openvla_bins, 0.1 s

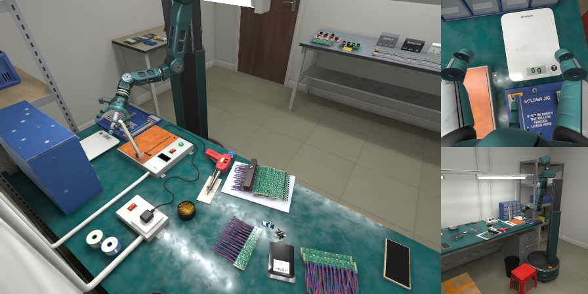R -538 -100 1175, -41 88 23, -33 -38 87, 148, tips 0 -84 152, 72 42 153, -73 42 152. Base. Camera 1560, 0 -75 -66

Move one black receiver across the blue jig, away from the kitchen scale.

127 130 129 128 127 127 255 128 128 128 128 128 128 128 128 128 128 128 128
